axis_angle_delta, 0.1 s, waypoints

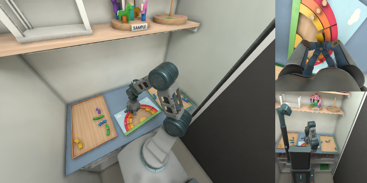R 413 -33 67, 0 0 -100, 97 -23 0, 7, tips 0 -13 157, 13 0 157, 0 13 157, -13 0 157. Base. Camera 11 128 784, 62 -30 -73, -44 -90 0

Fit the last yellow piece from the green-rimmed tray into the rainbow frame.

position: 0.0 0.1 -2.0; rotation: 0.29 -0.95 -0.13 0.1; gripper: 0.0; thumb: 0.0 0.8 -0.4; index: -1.5 0.0 -0.8; middle: 0.1 -1.5 -0.9; ring: 1.3 0.0 -0.7
base: 0.0 0.0 0.0
